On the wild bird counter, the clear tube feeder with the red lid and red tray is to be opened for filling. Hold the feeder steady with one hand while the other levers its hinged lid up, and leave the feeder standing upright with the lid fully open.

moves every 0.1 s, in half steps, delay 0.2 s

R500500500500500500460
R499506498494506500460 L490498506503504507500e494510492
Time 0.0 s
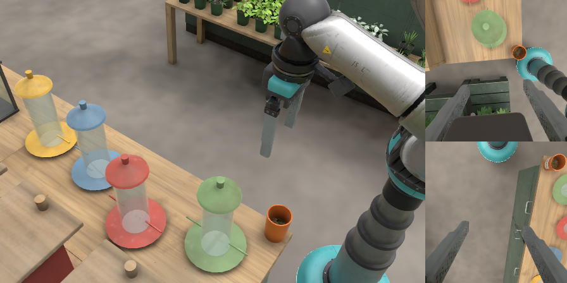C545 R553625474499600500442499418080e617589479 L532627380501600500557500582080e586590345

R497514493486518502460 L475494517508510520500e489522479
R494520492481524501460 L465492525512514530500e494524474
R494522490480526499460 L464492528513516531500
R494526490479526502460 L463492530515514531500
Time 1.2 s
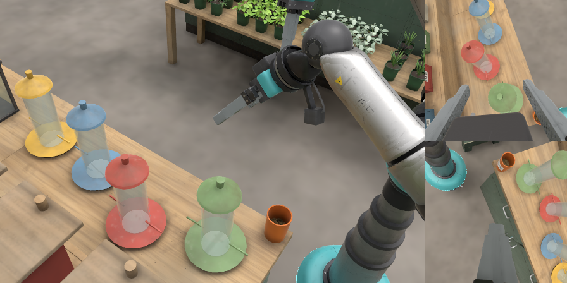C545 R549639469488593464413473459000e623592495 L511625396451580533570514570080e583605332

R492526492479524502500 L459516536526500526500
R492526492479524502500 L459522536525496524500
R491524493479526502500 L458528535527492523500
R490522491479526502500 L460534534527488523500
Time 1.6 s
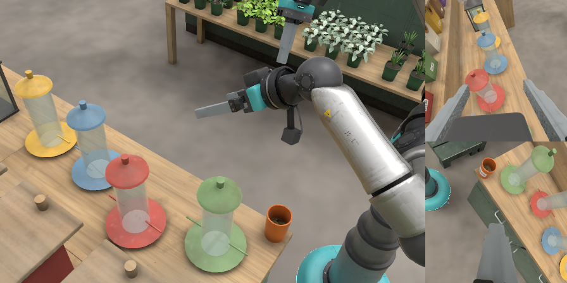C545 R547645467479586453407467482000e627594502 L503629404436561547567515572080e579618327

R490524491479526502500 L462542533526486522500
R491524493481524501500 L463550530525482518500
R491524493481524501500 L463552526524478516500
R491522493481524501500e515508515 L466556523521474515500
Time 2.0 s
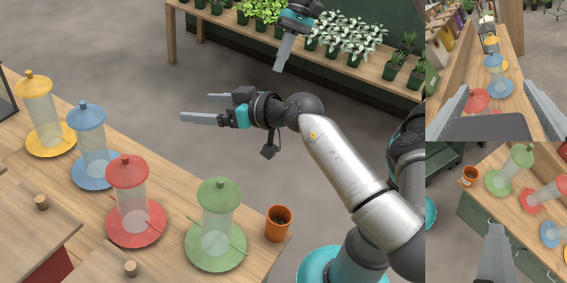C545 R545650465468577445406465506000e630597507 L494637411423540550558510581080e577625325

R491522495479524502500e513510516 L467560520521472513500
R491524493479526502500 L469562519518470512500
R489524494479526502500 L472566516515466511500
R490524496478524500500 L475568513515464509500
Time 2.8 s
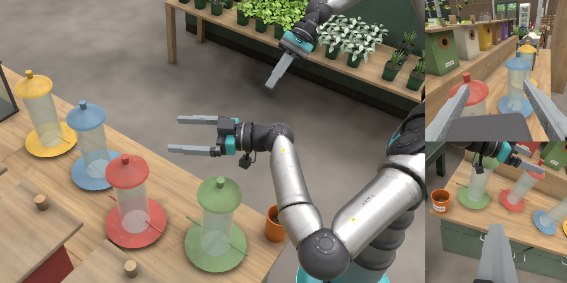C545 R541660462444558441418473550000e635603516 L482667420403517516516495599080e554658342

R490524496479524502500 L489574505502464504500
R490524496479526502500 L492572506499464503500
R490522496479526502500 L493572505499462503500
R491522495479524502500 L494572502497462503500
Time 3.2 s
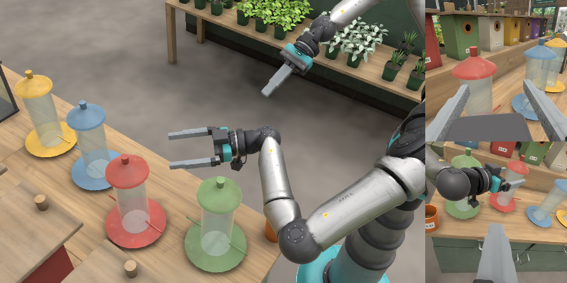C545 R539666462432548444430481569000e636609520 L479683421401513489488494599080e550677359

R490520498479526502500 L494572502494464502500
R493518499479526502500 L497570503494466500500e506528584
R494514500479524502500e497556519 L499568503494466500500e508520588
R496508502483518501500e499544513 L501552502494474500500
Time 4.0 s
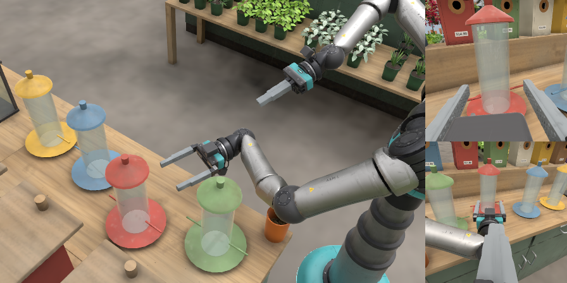C545 R536672461416534457454500589000e634627527 L478708422415506448447500585080e553692392

L485502489
L457504470
L443504461
L449504465
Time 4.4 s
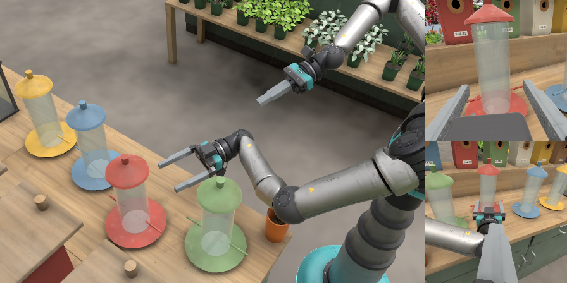C545 R536672461416535457455500589000e634627527 L476708420415507448448500585080e553692391

L464500476
L485500489
hold
hold
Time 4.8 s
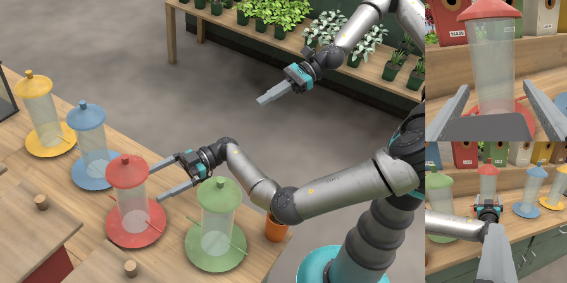C545 R536672461416535457455500589000e634627527 L466708414415507448447500585080e551689389

hold
L477500486
L454498472
L450498469
L459498474
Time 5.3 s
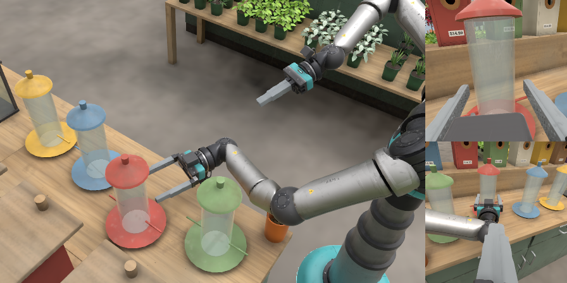C545 R536672461416535457455500589000e634627527 L464709413415507448448500585080e551689389

L462500477
L465500478
L478500488
L492500497
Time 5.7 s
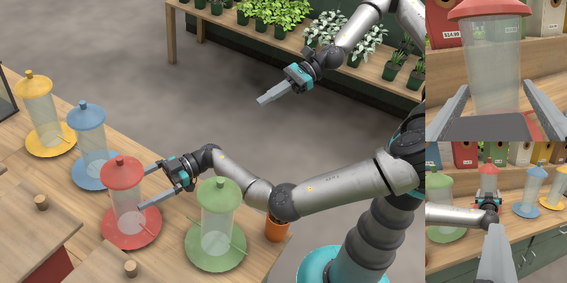C545 R536672461416535457455500589000e634627527 L454708406415507448447500585080e549686390

hold
L500500500500500500491
hold
hold
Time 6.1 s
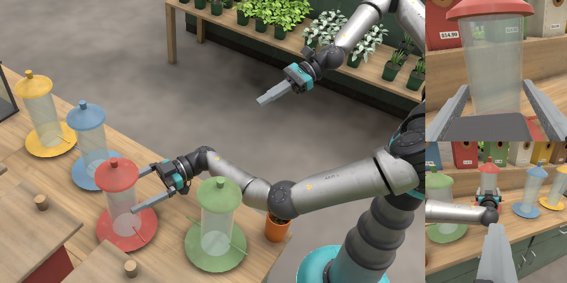C545 R536672461416535457455500589000e634627527 L451708404415507448447500585080e548685390

L500500500500500500491
hold
L500500500502500499491
hold
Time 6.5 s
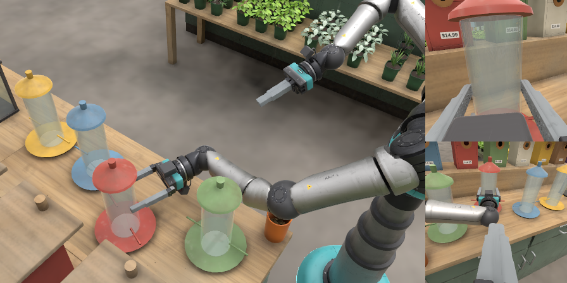C545 R536672461416535457455500589000e634627527 L452708404415507447447500585072e548685391

hold
hold
L497500499500500500491
L500500500
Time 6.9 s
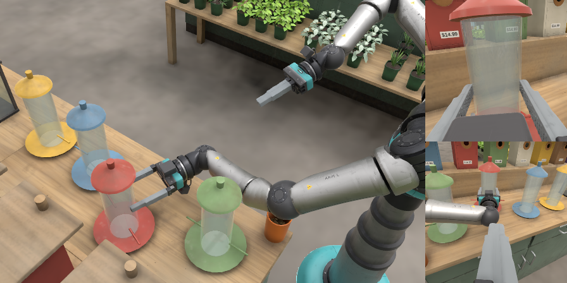C545 R536672461416535457455500589000e634627527 L452708405415507447447500585068e548685390

L503498503
L509496507501496502500
L525496518501486502491
L538496530500480500500
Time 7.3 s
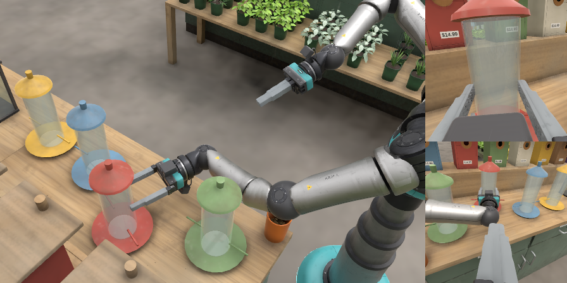C545 R536672461416535457455500589000e634627527 L452708405416507447447500585062e548685390

L547498535500476500491
L545500529500476500500
L527500517500486500491
hold
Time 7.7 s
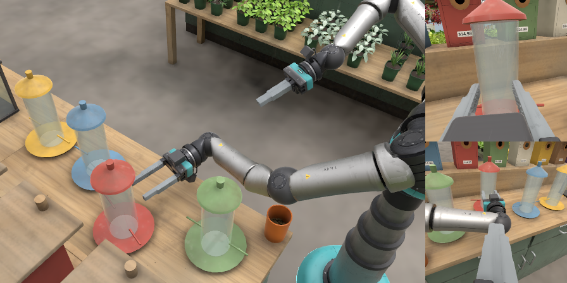C545 R536672461416535457455500589000e634627527 L460707411425507435434500575048e549685401

L500500500500500500491
L500500500
L500500500500500500491
hold
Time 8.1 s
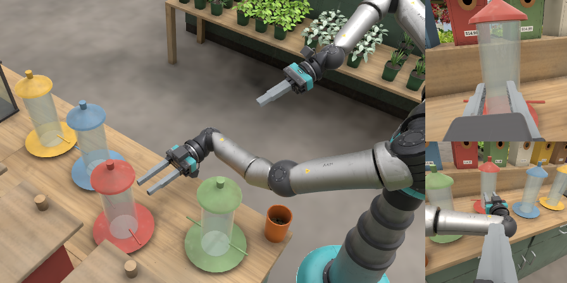C545 R536672461416535457455500589000e634627527 L463707412427507432432500573030e550685406

L500500500500500500491
hold
L500500500500500500494
hold
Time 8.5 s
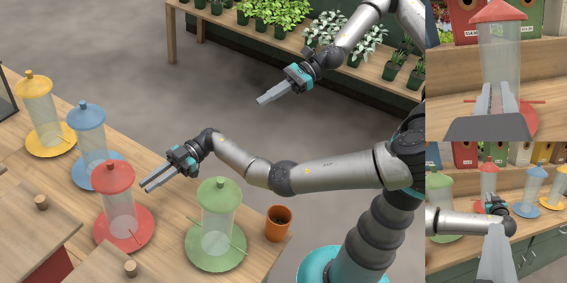C545 R536672461416535457455500589000e634627527 L463707412427507432432500573013e550685406

L500500500500500500497
R500494500e500494500 L500494500e500494500
R500478500e500478500 L500480500e500478500
R500462500e500462500 L500462500e500464500
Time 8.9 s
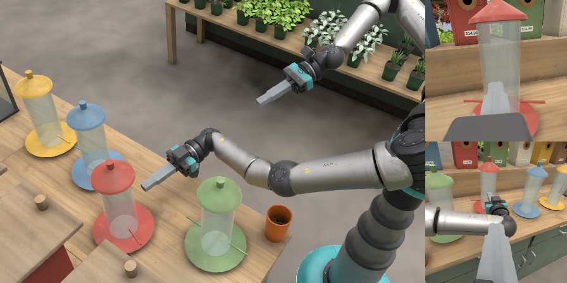C545 R536672461416535457455500589000e634627527 L463707412427507432432500573000e550685406

R500454500e500454500 L500452500e499458498
R500454500e502454499 L500454500e498458496
R500460500e500458500 L500460500e499460498
R500472500e498470501 L500472500e502464506
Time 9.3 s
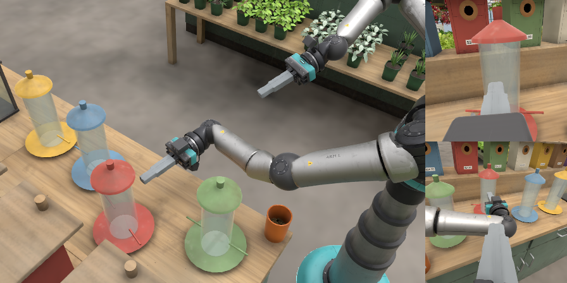C545 R536663461416535457455500589000e634620527 L463698412427507432431500573000e550678405

R500488500 L500488500e502480506
hold
hold
hold
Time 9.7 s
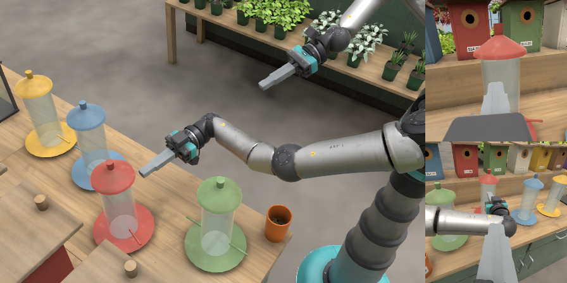C545 R536659461416535457455500589000e634613527 L463694412427507432431500573000e550671406

hold
hold
Le506508504
Le514514507
Le515516509
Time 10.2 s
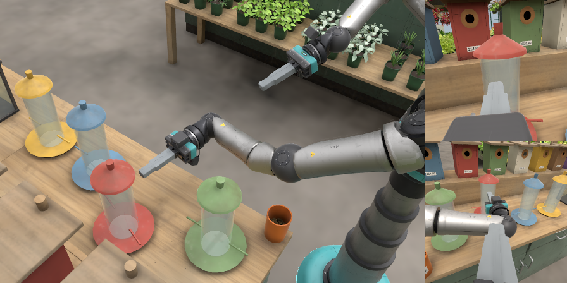C545 R536659461416535457455500589000e634613527 L462693412427507432431500573000e550671406

Le515516511
Le515516511
L502500499e516514513
Le517512515
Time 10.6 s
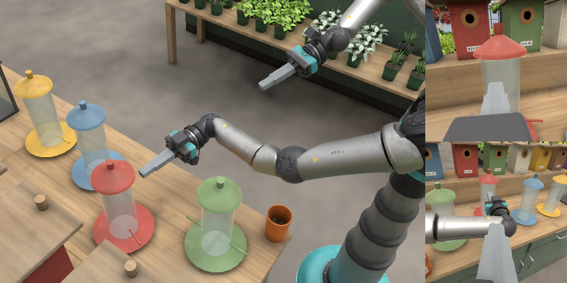C545 R536659461416535457455500589000e634613527 L462694412427507432432500573000e553674408

Le515510515
L500502500
hold
hold
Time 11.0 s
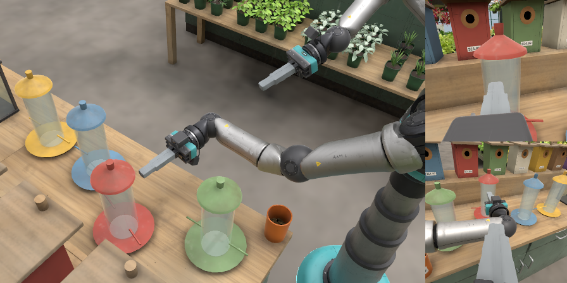C545 R536659461416535457455500589000e634613527 L463694412427507432432500573000e557677411

L496510502500508500540
L492524501500518500540
L494536492500524500540
L497540482500528500540
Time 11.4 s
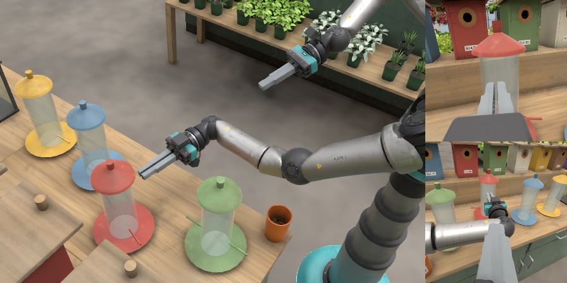C545 R536659461416535457455500589000e634613527 L462695413424507435435500576009e557678410

L496542480500530500540
L494538481499528503540
L494530485499524503540
L495520489500520500500
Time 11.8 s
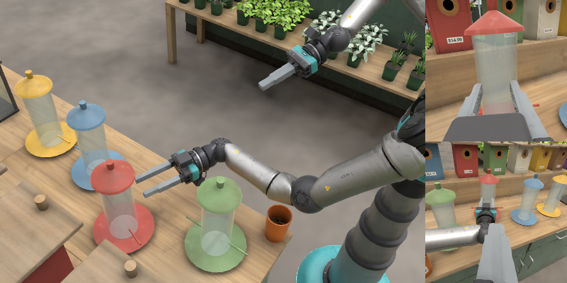C545 R536658461416535457454500589000e634613527 L461704409412507452452500588045e563687396

L498510494500512500500
hold
hold
hold
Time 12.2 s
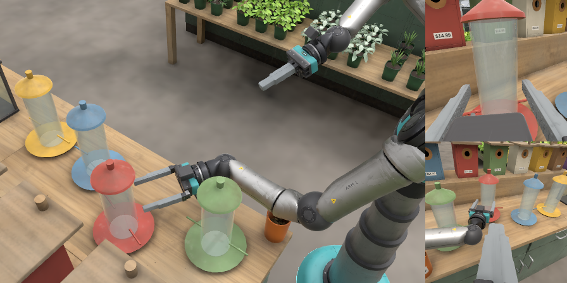C545 R536658461416535457455500589000e634613527 L461708407407507463463500593080e565689386

L479500491
L459500484
L454498482
L458500483
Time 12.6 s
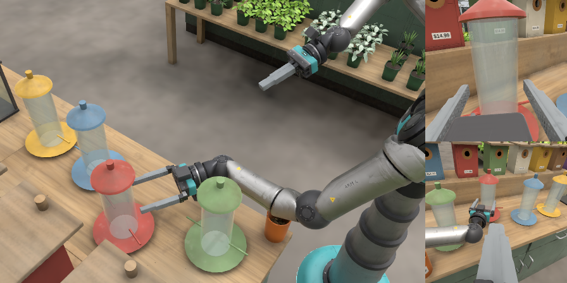C545 R536658461416535457455500589000e634613527 L457708406407507463463500593080e564689387

L462500486
L467500488
L482500492
hold
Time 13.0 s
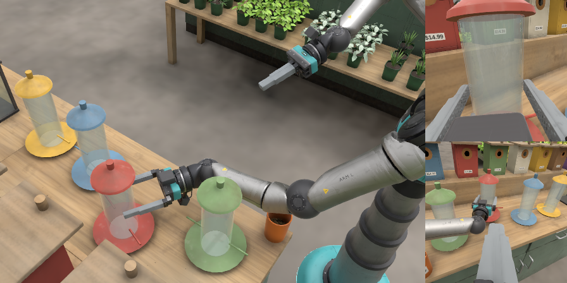C545 R536658461416535457455500589000e634613527 L448708402407506463463500593080e558684390

hold
L500500500500500500491
hold
hold
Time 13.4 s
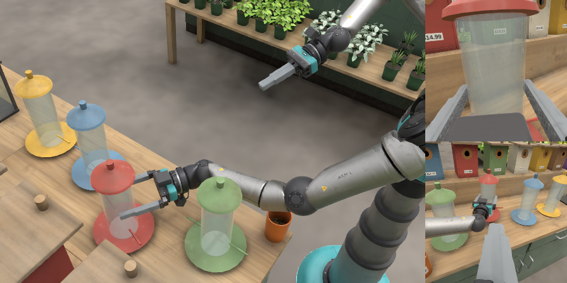C545 R536658461416535457455500589000e634613527 L447708402407507463463500593080e557682391

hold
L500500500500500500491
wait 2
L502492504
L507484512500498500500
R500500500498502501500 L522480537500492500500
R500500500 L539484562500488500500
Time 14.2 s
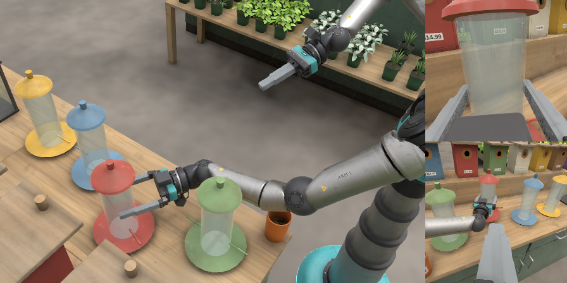C545 R536659461416535457455500589000e634613527 L447708402407507463463500593077e557682391

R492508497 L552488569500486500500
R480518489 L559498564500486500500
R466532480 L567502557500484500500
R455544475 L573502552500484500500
